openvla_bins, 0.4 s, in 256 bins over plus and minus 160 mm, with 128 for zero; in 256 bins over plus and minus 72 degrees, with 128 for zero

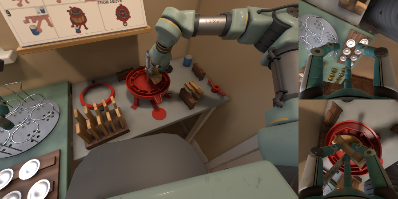R 29 -146 576, -15 29 95, 36 91 -22, 28, tips 0 -29 146, 18 7 151, -17 7 150. L -364 52 284, 0 63 78, 97 19 -16, 48, tips 0 32 147, 27 -16 146, -27 -16 147. Base. Head -11 51. Camera 522, 0 -63 -78

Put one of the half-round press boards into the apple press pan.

126 138 131 139 124 132 23 128 128 128 128 128 128 128 128 128 128 128 128 128 128 128 86 128 128 128 128 128 128 128 128 128 128 128 128 128 128
